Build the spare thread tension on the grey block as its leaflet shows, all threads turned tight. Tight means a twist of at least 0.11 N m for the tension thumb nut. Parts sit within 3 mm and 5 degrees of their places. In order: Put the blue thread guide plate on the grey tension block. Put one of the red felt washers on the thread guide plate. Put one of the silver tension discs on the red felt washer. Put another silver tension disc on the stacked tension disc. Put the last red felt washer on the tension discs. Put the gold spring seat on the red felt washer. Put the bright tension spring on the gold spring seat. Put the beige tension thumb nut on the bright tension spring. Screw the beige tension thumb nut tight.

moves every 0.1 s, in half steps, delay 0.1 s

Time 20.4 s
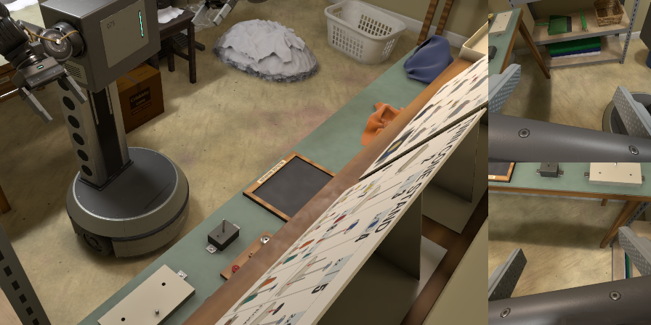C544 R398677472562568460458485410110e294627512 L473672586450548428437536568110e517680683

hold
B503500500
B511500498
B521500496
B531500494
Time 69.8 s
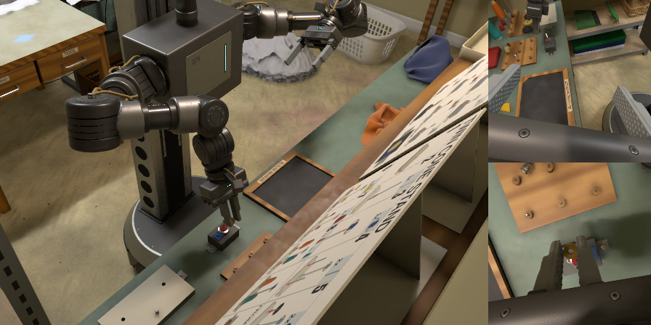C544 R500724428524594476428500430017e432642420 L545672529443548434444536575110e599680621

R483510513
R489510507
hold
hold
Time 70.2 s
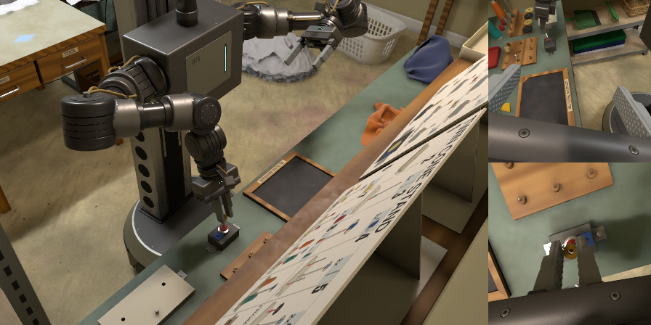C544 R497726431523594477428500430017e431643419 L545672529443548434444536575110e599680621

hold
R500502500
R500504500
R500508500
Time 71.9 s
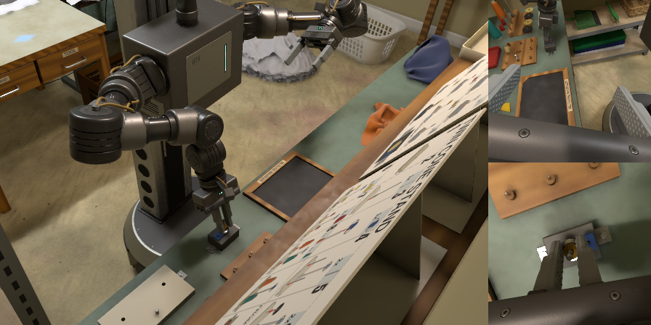C544 R497735431523594476428500430018e434649417 L545672529443548434444536575110e599680621

hold
hold
R498492501
R499480502502498501500
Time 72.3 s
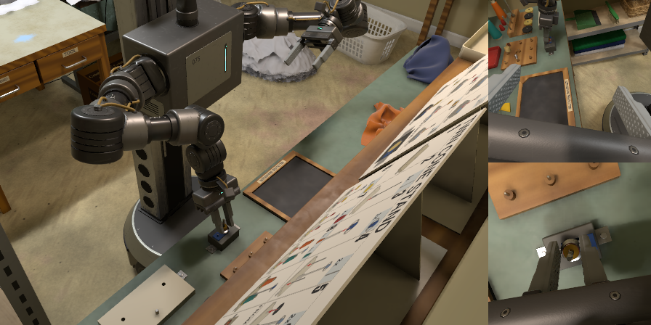C544 R497735431523594476428500430024e435649417 L545672529443548434444536575110e599680621

R499472502505488505500
R501468502508476508500
R499468504509468512500
R501468504510466514500e489482507
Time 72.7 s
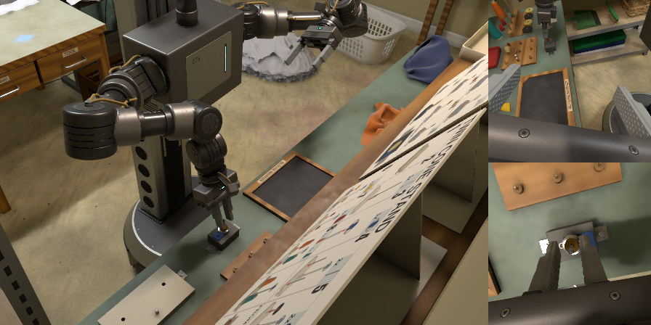C544 R497729432521597484439500421024e430646418 L545672529443548434444536575110e599680621

R506474500508464514500e504480509
R515480496508464514500
R521488494508466516500
R525496491507466517500
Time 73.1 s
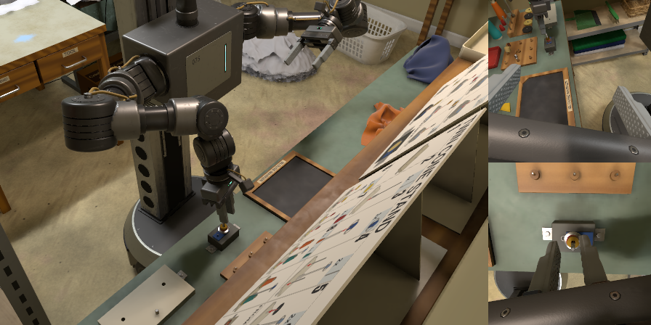C544 R500724431513599494461500408024e434643420 L545672529443548434444536575110e599680621

R527502491505464517500
R527502491504466515500
R526502489502466516500
R524504488503466518500
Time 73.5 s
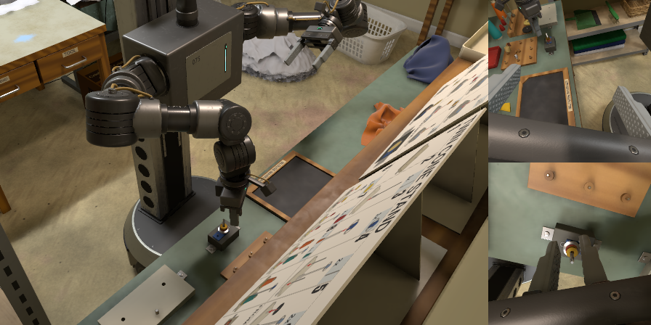C544 R505725429502600499486500401024e445641422 L545672529443548434444536575110e599680621

R524504488501466518500
R526504489500464516500e568480530
R526502489498464517500e571470541
R526500487496466518500e572472545
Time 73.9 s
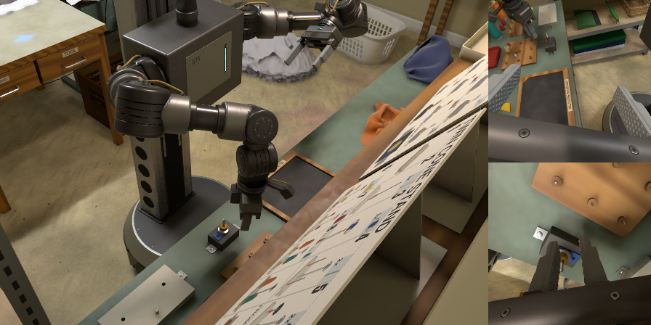C544 R510726426489599499511500401024e460637428 L545672529443548434444536575110e599680621

R525500485496466516500
R527502485496464516500
R526504483494464516500
R527502485492466517500
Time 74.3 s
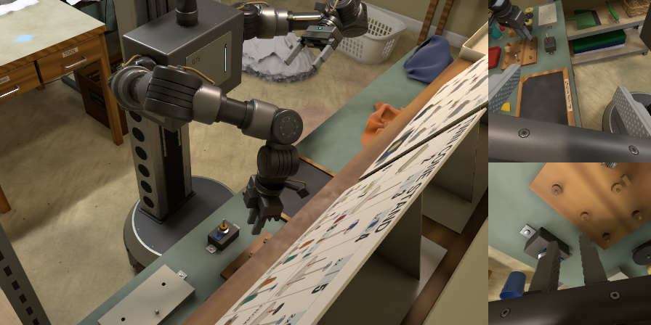C544 R516726423478597492536500407024e474635436 L545672529443548434444536575110e599680621

R527502485491466515500
R527502485491466515500
R526502483489466513500
R528502482489466513500
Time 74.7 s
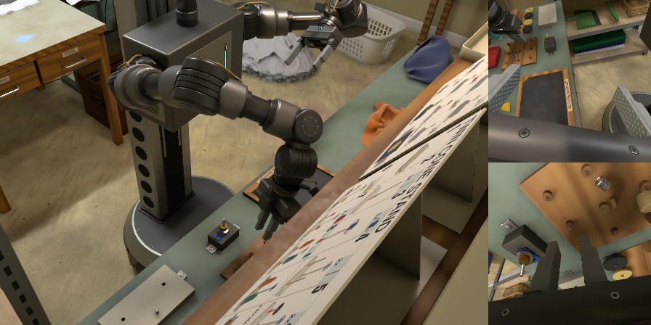C544 R522726420471594480558500418024e486636445 L545672529443548434444536575110e599680621

R528502482487464514500
R529502484487464512500
R531504484486464510500
R528508482486466510500
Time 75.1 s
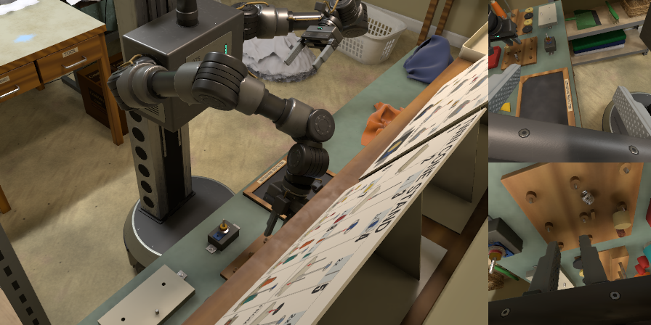C544 R527727416470589466575500434024e492637450 L545672529443548434444536575110e599680621

R525514483486466510500
R521520486486466510500e516520506
R516524490486466508500e510520497
R512528491483464507500e505514497
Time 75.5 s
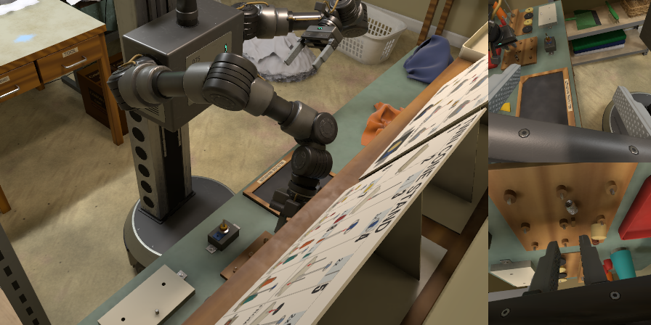C544 R532730413474583450589500454024e498640455 L545672529443548434444536575110e599680621

R509528494485468504500
R505526497490478503500
R501518498494488502500
R500508500498494501500
